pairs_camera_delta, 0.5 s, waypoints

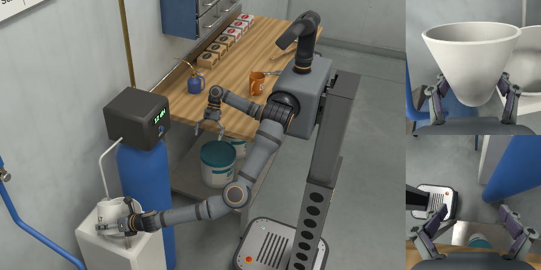R 24 15 1963, -19 98 11, -94 -21 28, 106. L -371 348 1552, -82 17 54, 55 -3 84, 82. Camera 2135, -1 -77 -64

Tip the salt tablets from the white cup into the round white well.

R: position x=+0 y=+0 z=+0 rotation rx=-0.1 ry=+0.0 rz=+0.0 | L: position x=-30 y=-6 z=-12 rotation rx=-23.5 ry=+3.6 rz=+13.6 grip=-14
